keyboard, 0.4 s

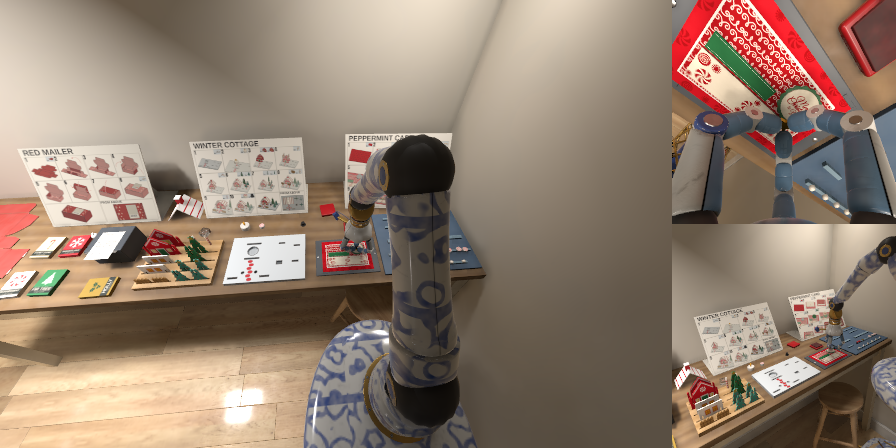R 72 686 477, 0 100 1, 92 0 39, 9, tips 0 -11 132, 12 6 133, -11 6 133. Base. Head -5 49. Camera 726, 0 76 65, 100 0 0

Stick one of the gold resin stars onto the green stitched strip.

> a31 f12 s1 x9
